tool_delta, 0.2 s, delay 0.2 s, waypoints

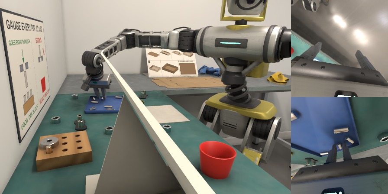R -198 270 929, 6 86 50, -99 0 12, 18. L 505 136 316, 0 100 0, 71 0 -70, 110. Base. Camera 1096, 1 28 96, 100 -3 0

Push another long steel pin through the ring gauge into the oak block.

R502500504500500499500 L500500500 B499500500
